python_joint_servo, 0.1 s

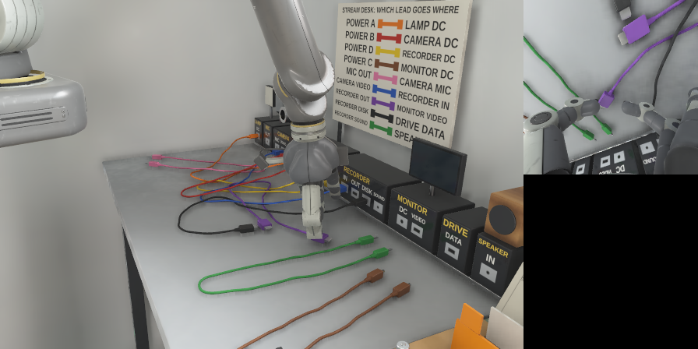R joints 49 46 14 113 -40 20 -49, 477 -310 885, 10 -7 -99, 78 62 4, 33, tips 0 -29 157, 30 125 157, 0 27 160, -30 122 159. Torso joints 879. Base. Camera -112 -824 1267, 62 71 -34, 75 -66 0
arm.servo_j([0.858, 0.805, 0.253, 1.976, -0.703, 0.347, -0.862])
arm.gripper.move(0.033)
arm.move_thumb(0.000, -0.029, 0.157)
arm.move_index(0.030, 0.125, 0.157)
arm.move_middle(0.000, 0.027, 0.160)
arm.move_ring(-0.030, 0.122, 0.159)
torso.move(0.879)
base.move(0.000, 0.000, 0.000)

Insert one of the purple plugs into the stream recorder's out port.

arm.servo_j([0.824, 0.835, 0.211, 1.974, -0.696, 0.301, -0.803])
arm.move_thumb(0.000, -0.030, 0.157)
arm.move_index(0.030, 0.124, 0.157)
arm.move_ring(-0.030, 0.125, 0.157)
